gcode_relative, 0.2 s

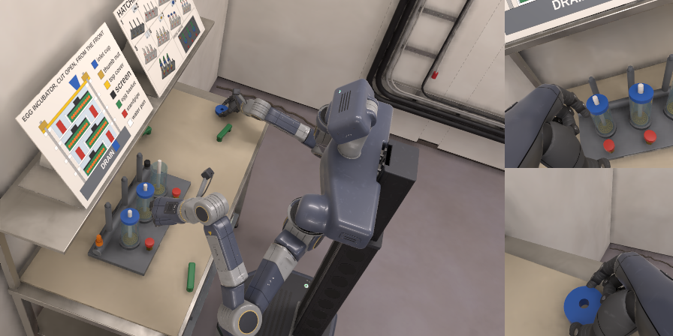R 509 -457 881, 64 7 -77, 13 -99 2, 32, tips 15 13 124, 15 76 125, 6 44 67, -10 40 60, -20 38 54. L 464 272 1114, 10 -35 -93, -98 -17 -5, 41, tips 16 -8 125, 15 -85 126, 7 -43 74, -10 -40 66, -22 -39 60. Base. Camera 185 1097 2344, 6 -66 -75, -94 -28 17

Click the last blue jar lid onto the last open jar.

T1 G91 G1 X0.1 Y-0.3 Z4.7 A0.0 B0.0 C0.0 S16.8
T2 G91 G1 X0.0 Y0.0 Z0.0 A0.0 B0.0 C0.0 S40.5
